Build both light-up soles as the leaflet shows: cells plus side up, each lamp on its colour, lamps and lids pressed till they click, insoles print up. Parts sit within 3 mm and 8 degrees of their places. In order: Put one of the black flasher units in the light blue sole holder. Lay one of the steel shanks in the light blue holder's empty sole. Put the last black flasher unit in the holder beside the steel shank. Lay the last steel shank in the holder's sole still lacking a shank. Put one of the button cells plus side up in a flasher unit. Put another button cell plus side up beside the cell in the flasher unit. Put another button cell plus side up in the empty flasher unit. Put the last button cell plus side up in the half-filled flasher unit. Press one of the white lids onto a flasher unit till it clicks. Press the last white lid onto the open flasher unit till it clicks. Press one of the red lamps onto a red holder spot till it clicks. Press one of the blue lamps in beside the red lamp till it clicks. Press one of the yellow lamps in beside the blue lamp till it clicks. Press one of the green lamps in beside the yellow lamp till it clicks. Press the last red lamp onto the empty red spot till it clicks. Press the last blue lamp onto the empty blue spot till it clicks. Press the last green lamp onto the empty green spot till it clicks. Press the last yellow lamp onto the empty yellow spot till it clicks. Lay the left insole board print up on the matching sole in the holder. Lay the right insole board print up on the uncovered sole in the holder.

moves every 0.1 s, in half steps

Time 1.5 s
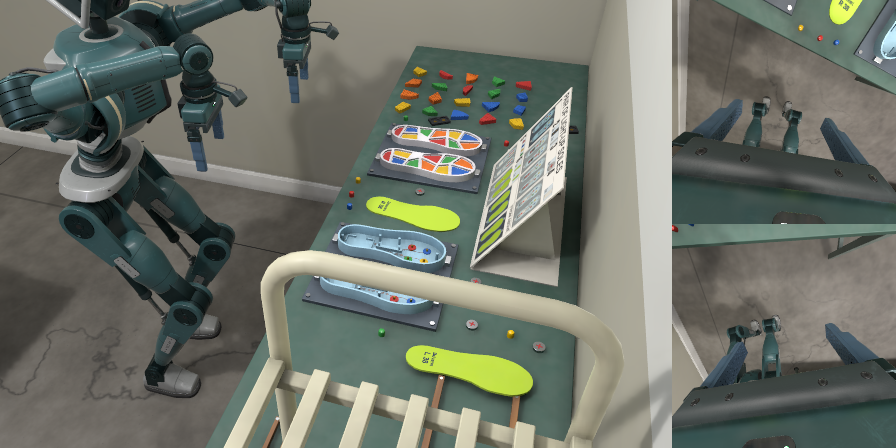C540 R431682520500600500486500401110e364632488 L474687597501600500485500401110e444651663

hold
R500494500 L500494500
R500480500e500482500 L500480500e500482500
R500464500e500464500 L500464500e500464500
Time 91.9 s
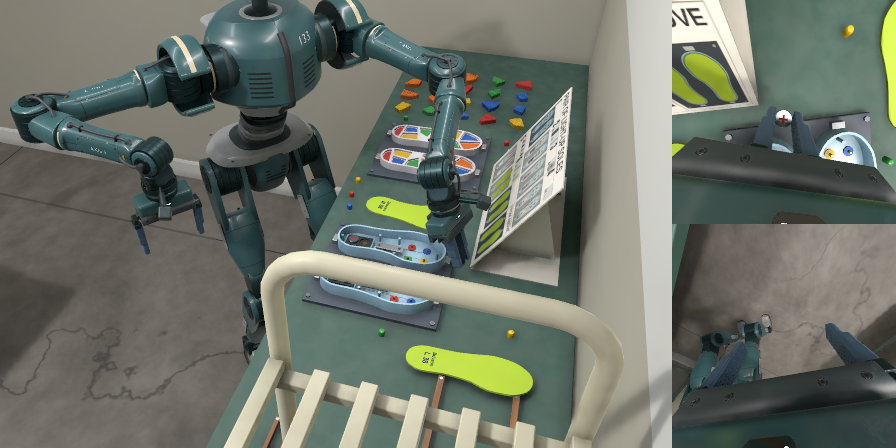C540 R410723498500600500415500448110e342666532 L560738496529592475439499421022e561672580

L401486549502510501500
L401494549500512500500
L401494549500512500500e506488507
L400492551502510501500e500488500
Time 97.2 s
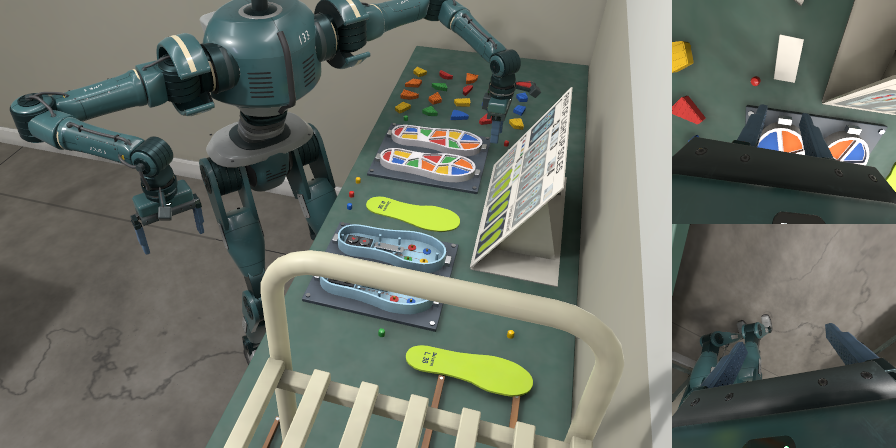C540 R410723498500600500415500448110e342665532 L609739618503600497462499407046e566668682

L595514473502492505500
L575532476503494503500
L548534486502494501500
L521520495
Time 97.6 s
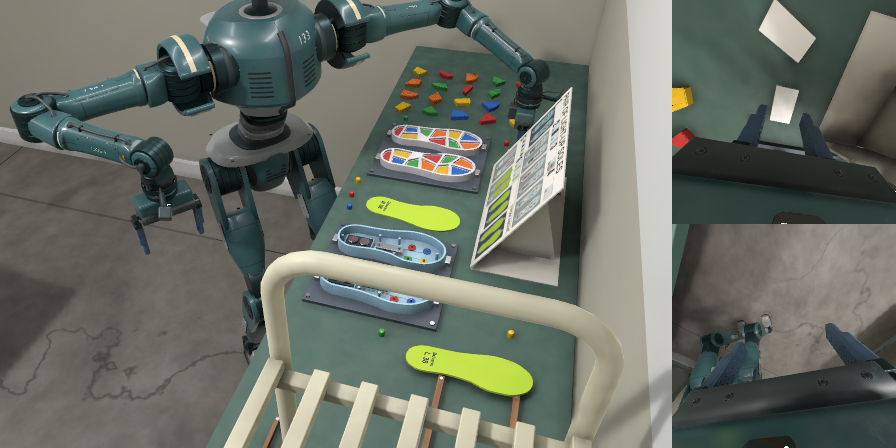C540 R410723498500600500415500448110e342665532 L623745614500600499467499406046e574667668

hold
L498500499500500500500
hold
hold
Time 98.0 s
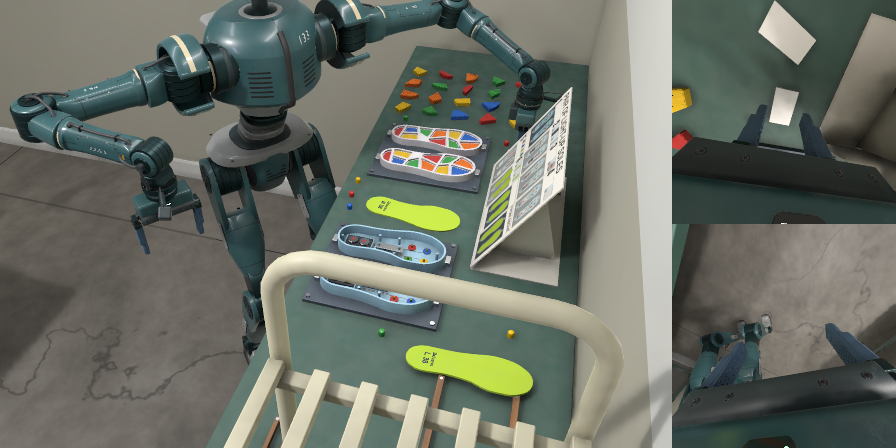C540 R410723498500600500415500448110e342665532 L623745613500600499467499406046e575667667

L500516500
L499534502
L499538502
L500528500
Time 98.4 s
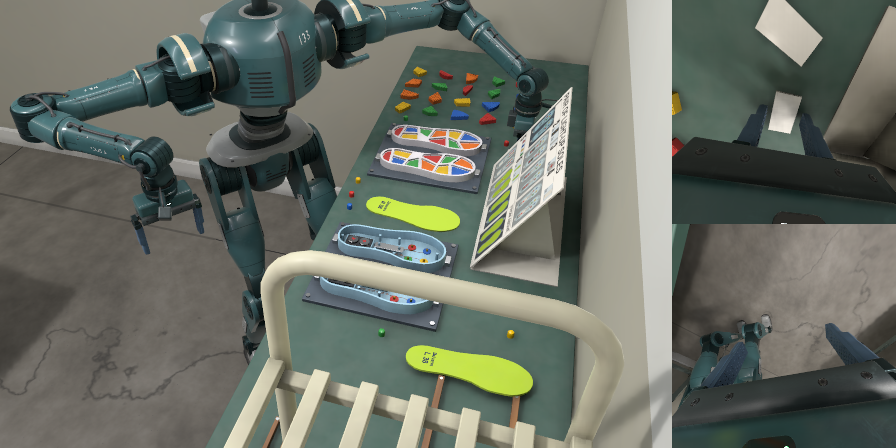C540 R410723498500600500415500448110e342665532 L623751614500600499467499406046e575668666

L498516499
L500506500
hold
L500500500500500500460
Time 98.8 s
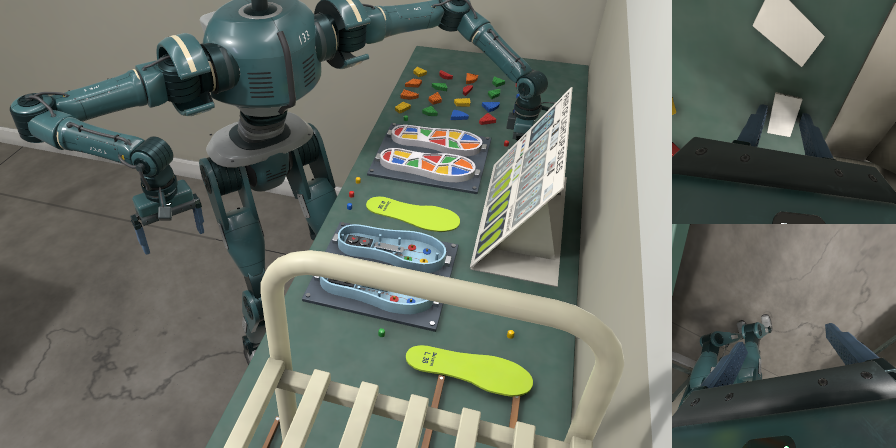C540 R410723498500600500415500448110e342665532 L623752614500600498467499406046e576668665

L500500500500500500460
L500500500500500500460
L500500500500500500466
hold
hold
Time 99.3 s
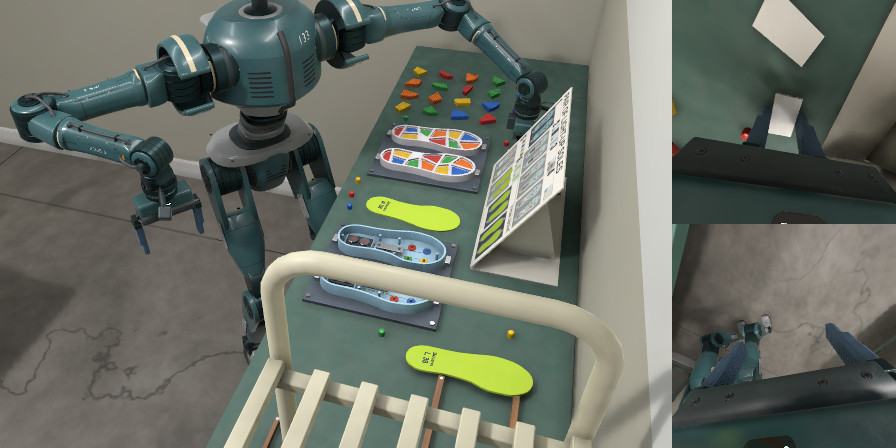C540 R410723498500600500415500448110e342665532 L623752613500600498467499406033e576668665

L493466502
L479434505
L450430514
L421450524
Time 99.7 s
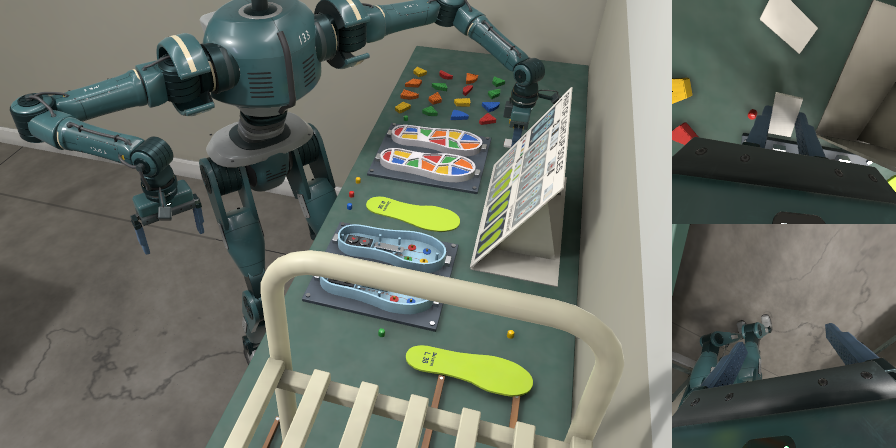C540 R410723498500600500415500448110e342665532 L618742615501600498467499406033e572667672

L402474530e447510574
L393490531e446514572
L390498526499500502500
L389500519
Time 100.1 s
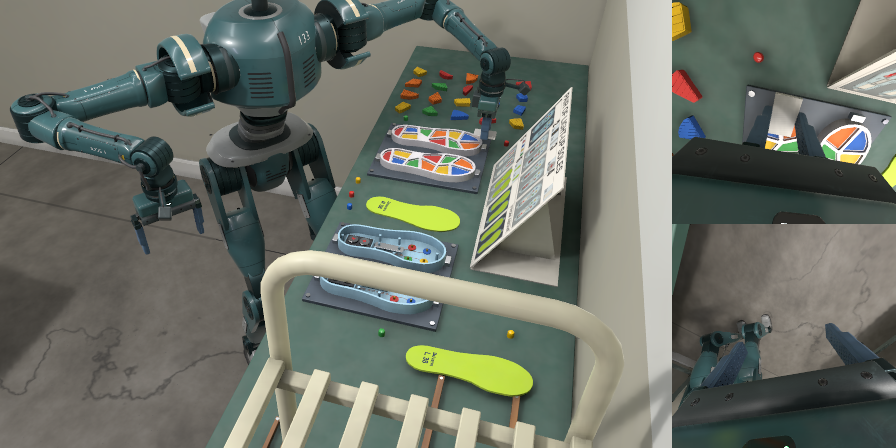C540 R410723498500600500415500448110e342666532 L596738621501600498467499406033e561669687

L389500502
L390500481e484502515
L396500458e510504491
L407500440
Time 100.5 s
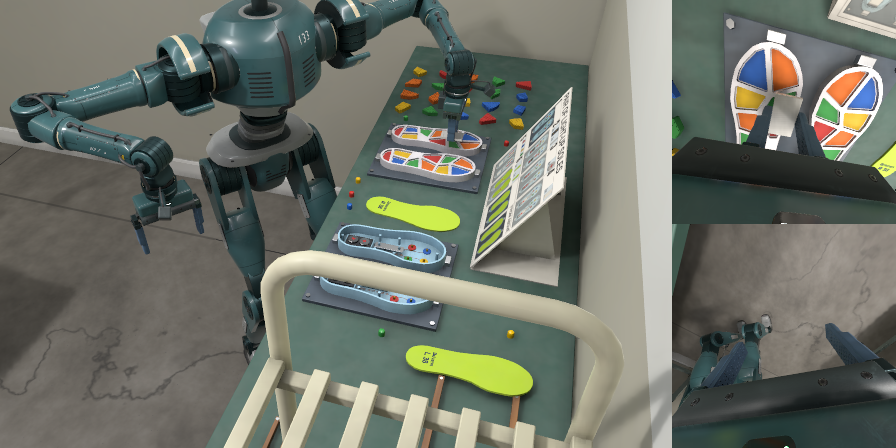C540 R409723498500600500415500448110e342665532 L573738617501600498467499406033e557669691

L416500427
L424500417
L431498409498500499500
L437498405
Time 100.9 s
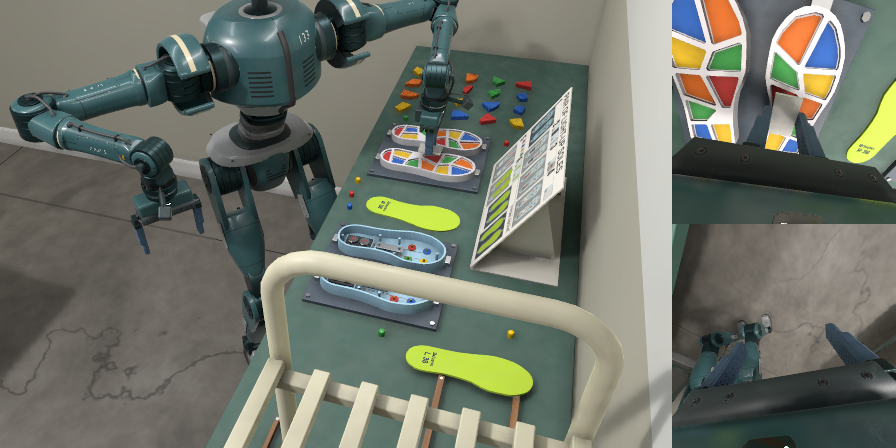C540 R410723498500600500415500448110e342665532 L557738600501600498467499406033e572667673

L442500402
L445500401
L445498401
L445498401e516492359
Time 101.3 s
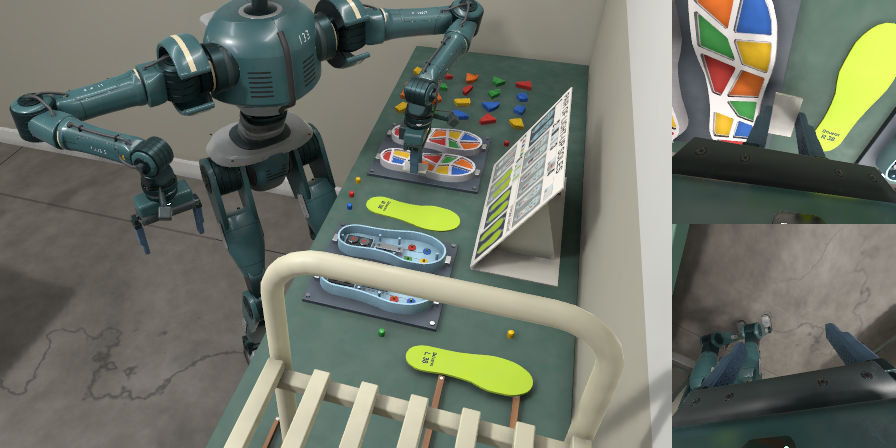C540 R410723498500600500415500448110e342665532 L545738580501600498467499406033e582666644

L445498399e502492362
L445498399e490494371
L445498401e479502377
L447498402e471500387
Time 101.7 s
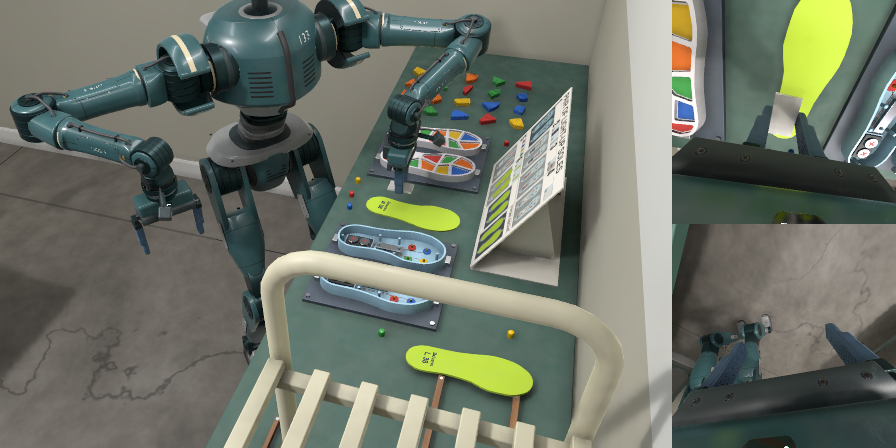C540 R410723498500600500415500448110e342665532 L534737559501600498467499406033e580665615

L446498404e463504393
L445498401e456504399
L445498401e448504404
L447498402e442502408
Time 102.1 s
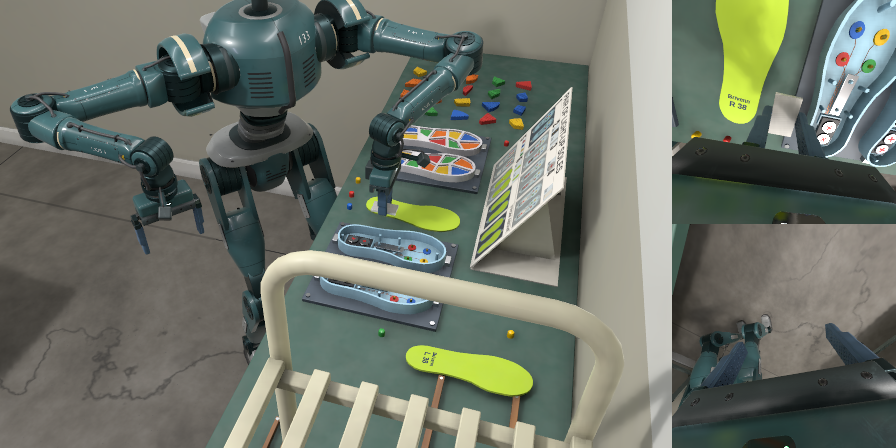C540 R410723498500600500415500448110e342666532 L522737538501600499467499406033e571666593

L447498402499500502500
L447498402
L446500404
L446500404
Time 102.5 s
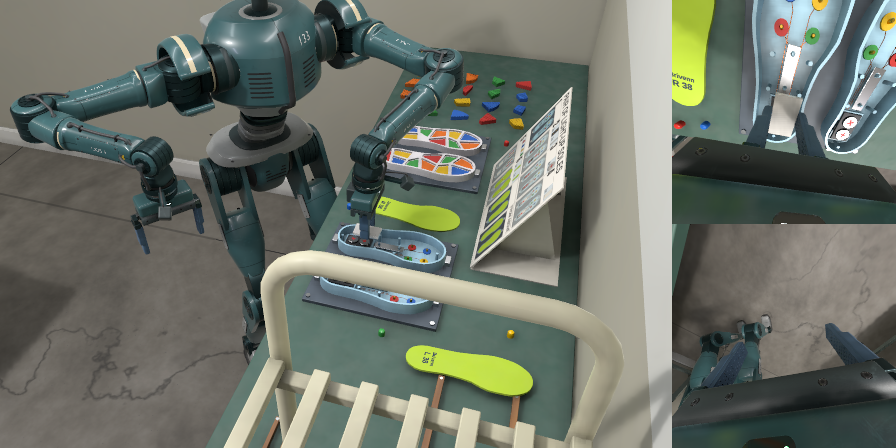C540 R410723498500600500415500448110e342666532 L511737517500600499467499406033e557668575

L447500402
L448502404e401510440
L454510415500500500500e399512450
L465518432
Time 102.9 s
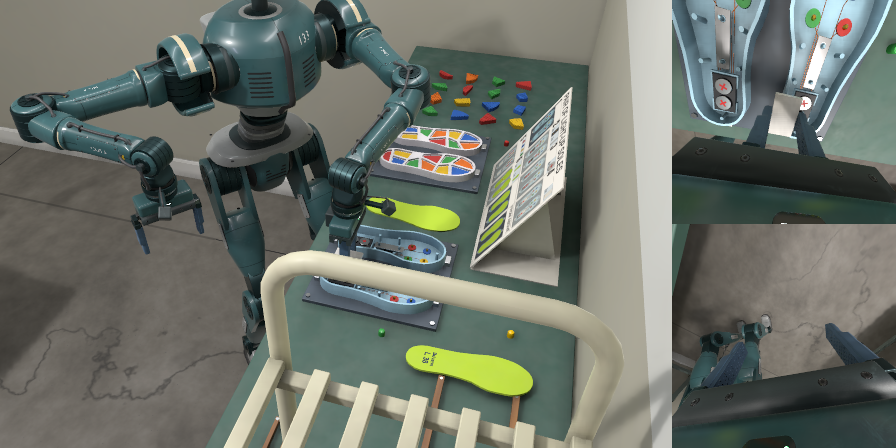C540 R410723498500600500415500448110e342665532 L500737497499600500467499406033e536671562

L480516461
hold
L505502498
hold
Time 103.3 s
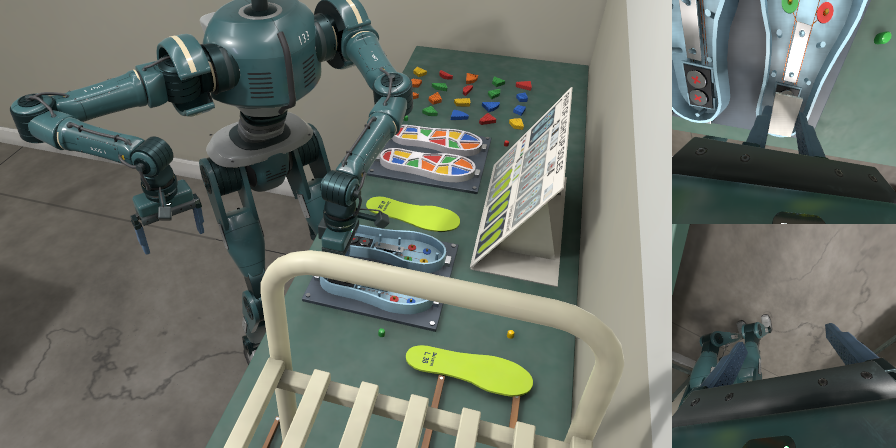C540 R410723498500600500415500448110e342666532 L497739492499600499467499406033e528673560

hold
L502520501
L501536503
L499536502
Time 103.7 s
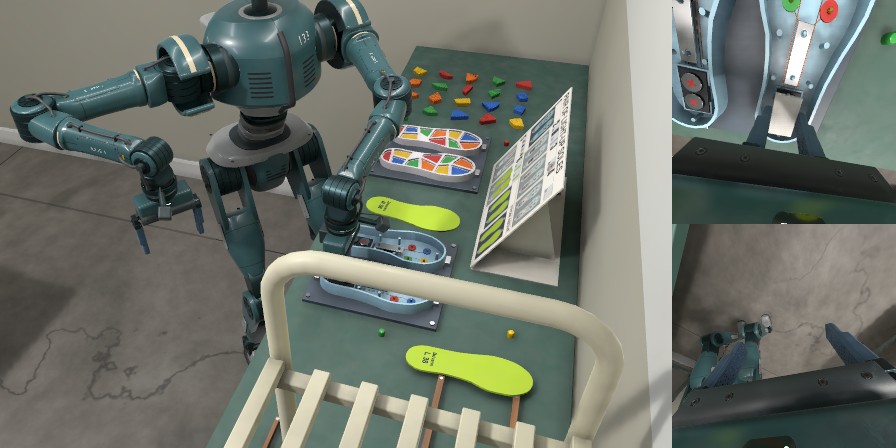C540 R410723498500600500415500448110e342666532 L498743492499600500467499406033e528675560

L501526498
L500524500
L500526500
L499528502
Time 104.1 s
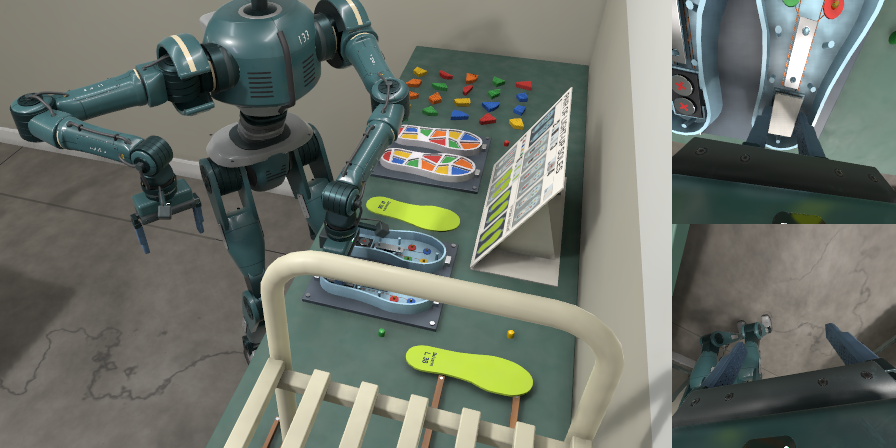C540 R409723499500600500415500448110e342665532 L497746492500600499467499406033e527677560

hold
L502526501
hold
L502524501
L502514501
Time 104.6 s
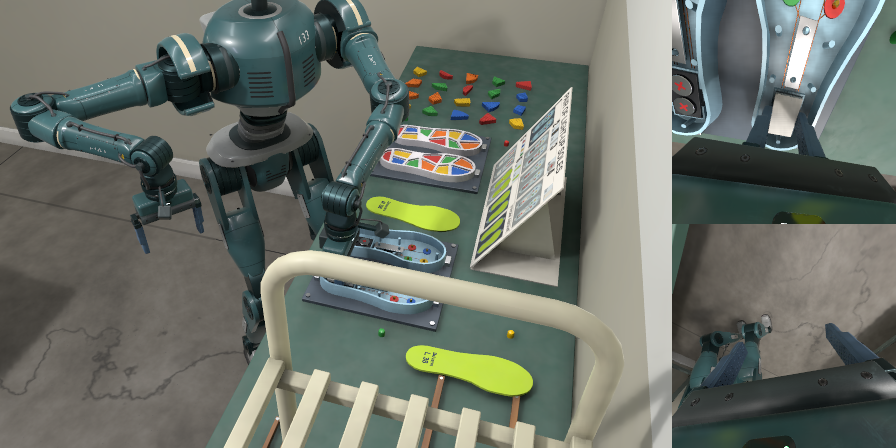C540 R409723499500600500415500448110e342666532 L497746492500600499467499406033e527677560

L502504501500502500510
L502500501500502500509
hold
hold
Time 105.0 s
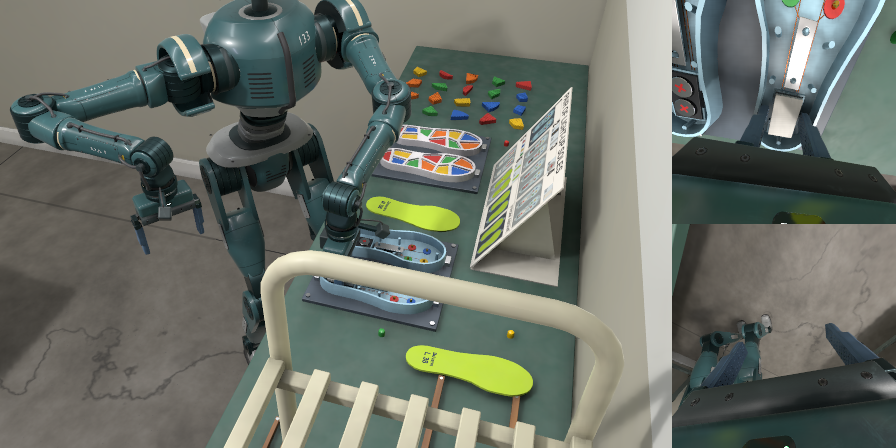C540 R410723498500600500415500448110e342666532 L498746492500600499466499406042e528677560

L500494500
L501470503500502500500
L507446511500506500500e526464503
L528448540500516500500e567458520
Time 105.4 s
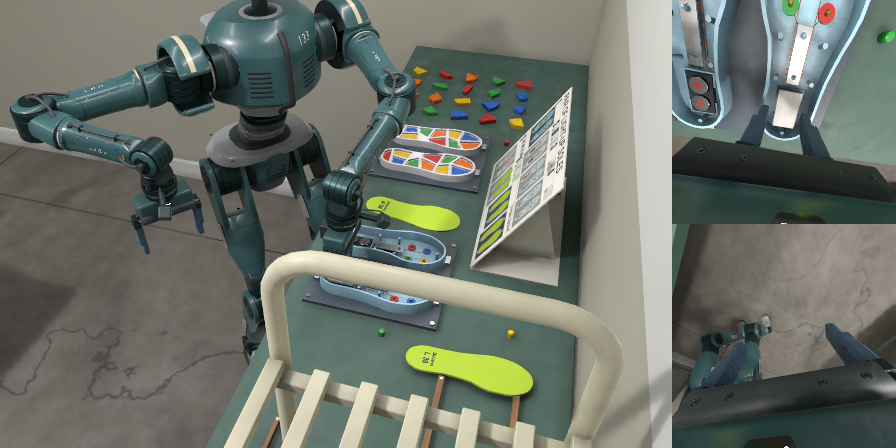C540 R409723498500600500415500448110e342666532 L499739494500600499463499407042e530674561

L550468572500524500504e602468542
L563486591502528501500e610480555
L564496594502530501500e602486565
L563502595502530501500e593490570
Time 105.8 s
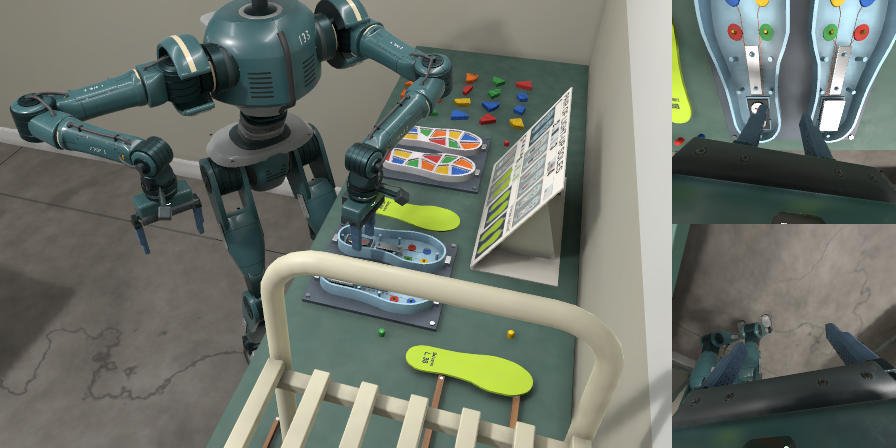C540 R410723498500600500415500448110e342665532 L511736512500600498445499417046e552668572

L563504595502530501500e584492573
L563506595502530501500e574494576
L564502594500530500500
L563502595500532500500
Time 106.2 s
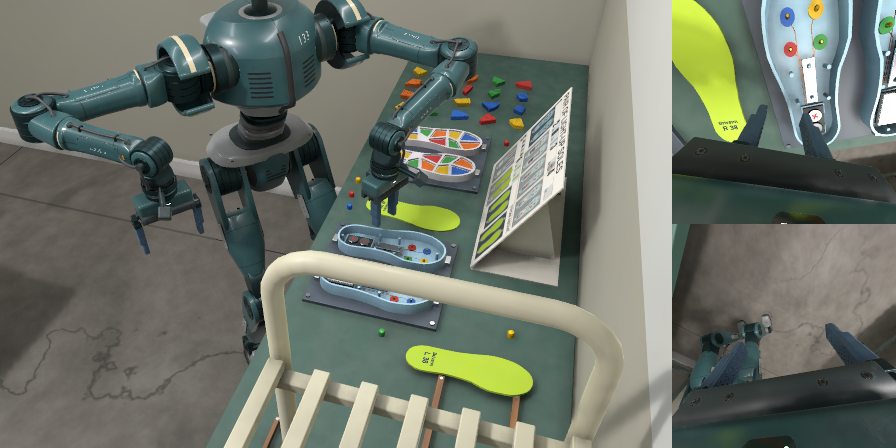C540 R410723498500600500415500448110e342666532 L524736532499600498428498431046e568666589

L563504595503532499500
L564504594503530499500
L563504595502530501500e544494606
L563504595500530500500e532490610
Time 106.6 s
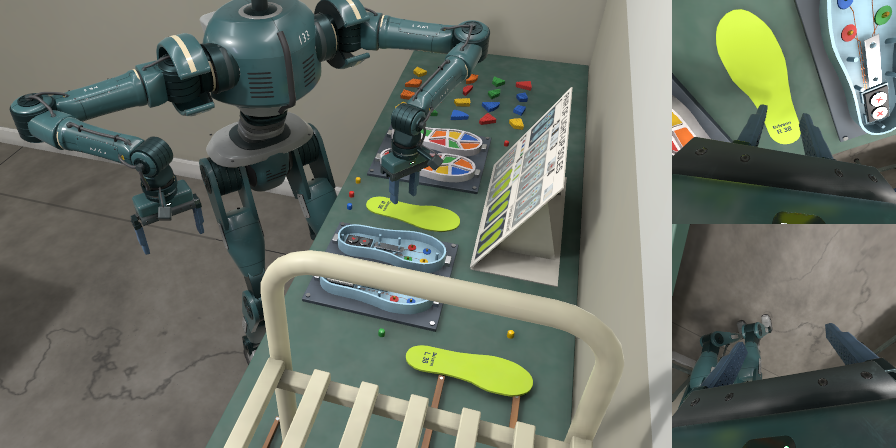C540 R410723498500600500415500448110e342665532 L537737553499600498414499449046e579666610

L563504595500530500500
L562502593503530499500
L562500593503528499500
L564502594502528501500
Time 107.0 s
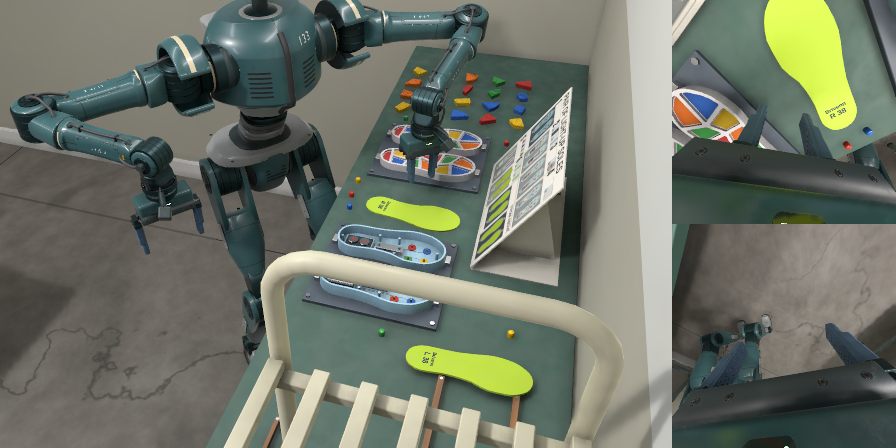C540 R410723498500600500415500448110e342666532 L550737573500600499405499468046e583665636

L564504594500530500500
L564504594500532500500
L564502592503530499500
L572502588503530499500
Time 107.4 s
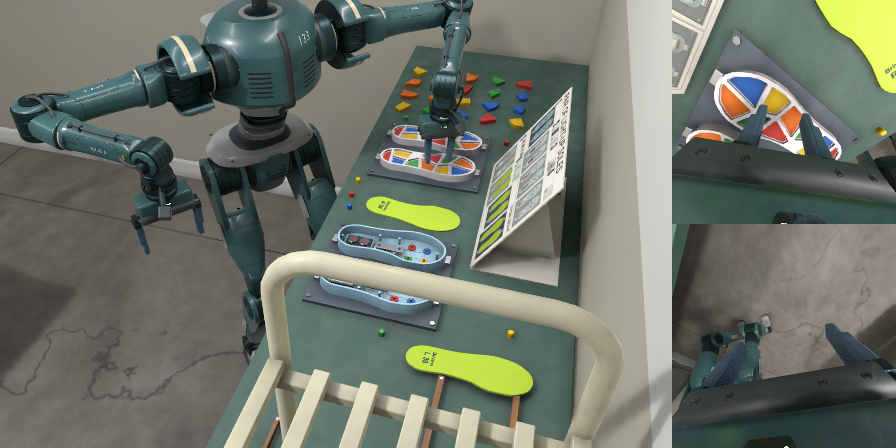C540 R410723498500600500415500448110e342666532 L564738592500600499401500489046e577667662

L579502582500530500500
L585502576500530500500
L589504566500530500500
L595504556501532498500e473506533
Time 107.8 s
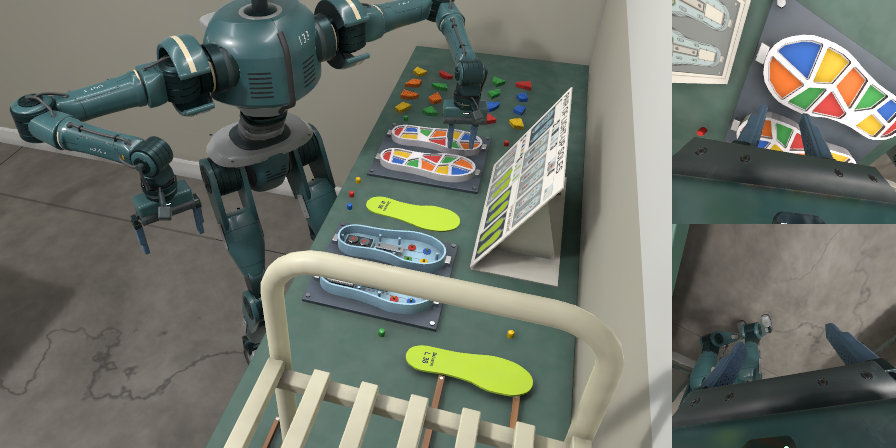C540 R409723498500600500415500448110e342666532 L582739608499600498401500511046e568668679

L603502544501532498500e488508515
L608502531500530500500
L609502521500530500500
L611502506501530498500
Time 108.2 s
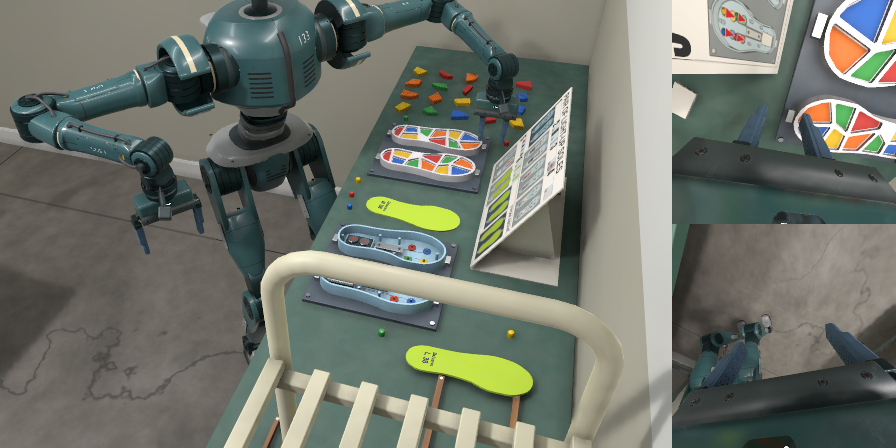C540 R410723498500600500415500448110e342666532 L605739614499600498405500533046e568668679

L613502494501530498500
L614502486501532498500
L612502484501532498500
L612502484501530498500
